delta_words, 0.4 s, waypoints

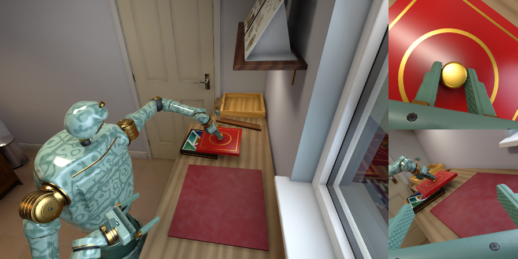R -218 645 484, 71 7 71, 68 20 -70, 110. L 106 799 1108, 57 82 10, 18 0 -98, 31. Base. Camera 903, -4 56 83, 100 7 0

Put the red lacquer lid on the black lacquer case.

R right 0 tipaway 0 L left 86 down 4 away 31 cw 2 close 11 B500500500
